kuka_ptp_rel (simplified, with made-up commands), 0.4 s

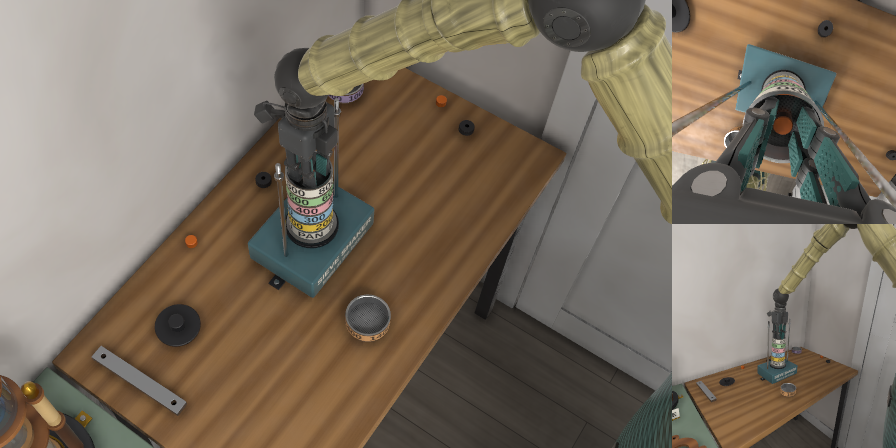R joints 143 7 -9 101 -1 -42 6, 750 -361 240, 0 0 -100, -29 -96 1, 24. Torso joints 608. Camera 444 425 1458, 16 -49 -86, -95 -32 0

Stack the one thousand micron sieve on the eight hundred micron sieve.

PTP_REL {A1 0.75, A2 0.76, A3 -0.66, A4 -4.03, A5 -0.39, A6 -4.69, A7 -0.75}
